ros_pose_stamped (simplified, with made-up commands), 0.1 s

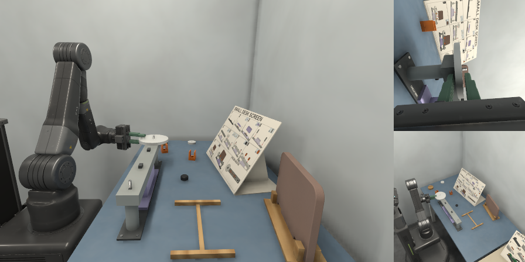R 317 256 127, 97 -25 0, 0 0 100, 20. Base. Camera 507 -652 405, 6 97 -25, 100 -6 3
pose: {position: {x: 0.3171, y: 0.2564, z: 0.1269}, orientation: {x: 0.559, y: 0.432, z: 0.431, w: 0.560}}
gripper: {position: 0.0198}
base: {forward: 0.0000, left: 0.0000, turn_left: 0.000}

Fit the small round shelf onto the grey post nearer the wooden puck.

pose: {position: {x: 0.3170, y: 0.2565, z: 0.1267}, orientation: {x: 0.559, y: 0.433, z: 0.430, w: 0.561}}
gripper: {position: 0.0255}
base: {forward: 0.0002, left: 0.0002, turn_left: 0.000}
